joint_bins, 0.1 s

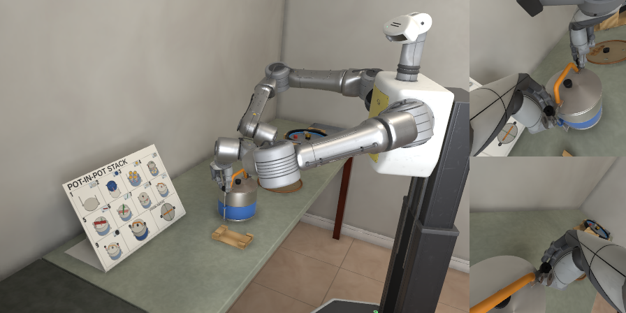R joints 82 40 -96 102 -113 101 -13, 539 -172 148, 14 1 -99, 13 -99 1, 22, tips 15 30 135, 26 69 136, 7 68 135, -11 43 67. L joints 70 42 -84 103 69 -37 23, 616 -11 148, -12 -8 -99, -50 87 -1, 21, tips 15 -31 135, 26 -66 135, 6 -70 136, -11 -44 67. Torso joints 790. Base. Camera 440 1290 822, 10 -92 -39, -99 -13 4

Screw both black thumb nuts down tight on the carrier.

128 128 128 128 128 128 128 73 127 125 128 128 130 128 128 131 128 128 128 130 128 128 128 128 128 128 128 72 127 131 128 128 124 128 128 126 128 128 128 130 128 128 128 128
